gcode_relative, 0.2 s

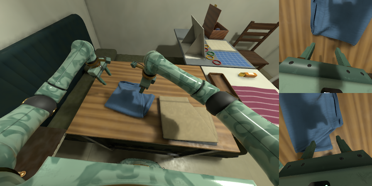R 534 21 901, 20 21 -96, 97 -18 17, 68. L 577 257 904, 13 -21 -97, -97 19 -17, 67. Base. Camera 157 7 1325, 61 6 -79, 9 -100 0

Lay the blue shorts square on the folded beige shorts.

T1 G91 G1 X-29.9 Y-12.5 Z1.0 A0.2 B0.1 C-0.3 S71.0
T2 G91 G1 X-27.2 Y13.5 Z0.7 A-0.4 B0.4 C0.0 S70.5
